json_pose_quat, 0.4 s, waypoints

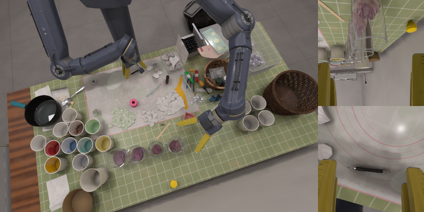R 299 81 46, -1 0 -100, 50 -86 0, 97. L 725 337 175, 39 -68 -62, 87 50 0, 110. Camera 795 225 931, -29 -1 -96, 5 100 -3
{"right": {"position": [0.299, 0.081, 0.046], "rotation": [0.001, -0.965, -0.261, 0.005], "gripper": 0.097}, "left": {"position": [0.725, 0.337, 0.175], "rotation": [0.378, 0.450, 0.779, -0.221], "gripper": 0.110}}

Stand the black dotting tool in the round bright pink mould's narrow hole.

{"right": {"position": [0.299, 0.082, 0.004], "rotation": [-0.001, -0.966, -0.257, 0.000]}, "left": {"rotation": [0.377, 0.450, 0.779, -0.220]}}
